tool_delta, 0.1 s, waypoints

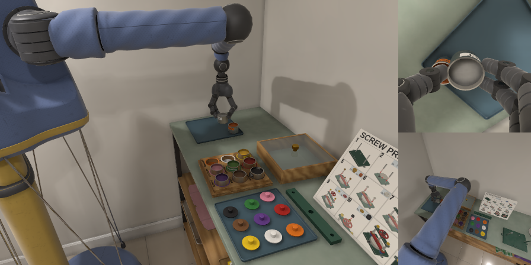R 87 635 1363, 0 100 1, -86 0 51, 44, tips 0 -34 176, 15 33 178, -15 32 178. Camera 749, -3 47 88, 100 6 0

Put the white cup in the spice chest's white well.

R588448494500501500485t500510498i500491499m500494498
